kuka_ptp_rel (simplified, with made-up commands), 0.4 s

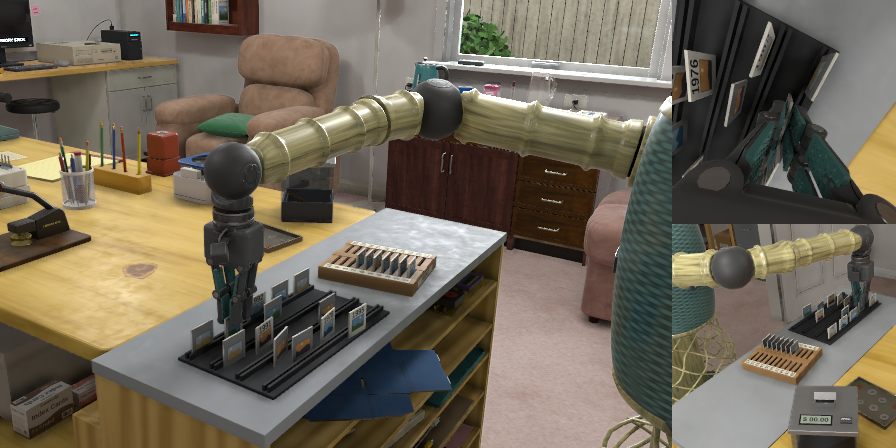R joints 98 -4 81 73 100 83 -16, 729 310 57, 0 0 -100, 100 4 0, 10. Torso joints 481. Camera 123 1116 550, 44 -84 -32, -88 -48 3

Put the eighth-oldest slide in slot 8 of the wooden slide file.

PTP_REL {A1 0.02, A2 -0.03, A3 0.02, A4 -0.07, A5 0.05, A6 0.07, A7 -0.04}
GRIP(0.0)
